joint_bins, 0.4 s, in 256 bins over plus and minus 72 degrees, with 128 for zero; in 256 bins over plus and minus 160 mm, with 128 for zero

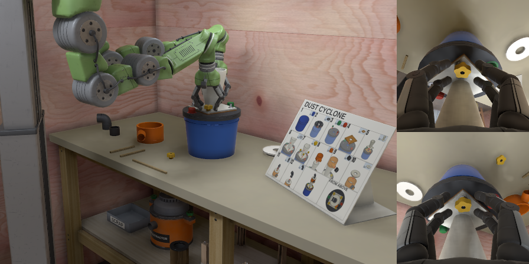R joints -33 14 78 18 49 -118 -83, 536 142 213, 10 26 -96, -93 37 0, 42, tips 19 -29 147, 18 29 146, -18 29 146, -18 -29 147. L joints 16 33 60 12 76 -150 -150, 601 287 215, -9 -26 -96, 94 -35 0, 42, tips 18 29 147, 18 -29 146, -18 -29 147, -18 30 147. Torso joints 707. Base. Camera 109 -1577 594, 21 94 -27, 98 -22 0

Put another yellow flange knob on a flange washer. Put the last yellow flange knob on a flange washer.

133 125 141 123 134 118 141 81 128 129 128 128 127 128 128 127 127 128 129 127 128 147 107 134 132 125 130 80 128 127 128 128 129 128 128 129 128 128 127 128 129 128 128 128
